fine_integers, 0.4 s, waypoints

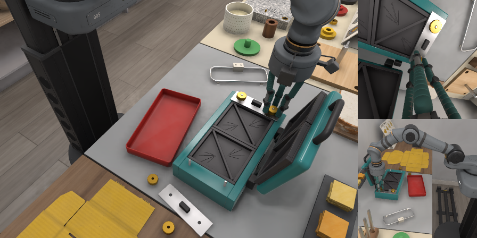R 690 65 87, 0 0 -100, -91 41 0, 25. Base. Camera 748 -508 647, -35 54 -77, 84 55 1
68971,6536,8737,-17117,26330,72,2525,0,0,0

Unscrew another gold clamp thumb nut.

69008,6456,8741,-26130,17318,60,1570,0,-4,-1
